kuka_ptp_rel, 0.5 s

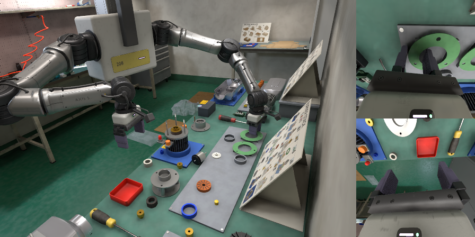R joints 69 59 -83 126 75 -88 45, 401 -250 233, 0 0 -100, 38 -92 0, 94. L joints 67 45 -105 72 83 -55 36, 541 370 21, 0 0 -100, 10 -100 0, 37. Torso joints 452. Base. Camera 1029 -589 637, -66 60 -45, 70 71 -8

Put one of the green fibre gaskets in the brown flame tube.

R: PTP_REL {A1 -0.01, A2 -0.05, A3 -0.01, A4 -0.02, A5 -0.02, A6 0.01, A7 0.02}
L: PTP_REL {A1 1.14, A2 1.00, A3 0.13, A4 2.23, A5 -0.44, A6 -1.18, A7 1.12}
L: GRIP(0.0)
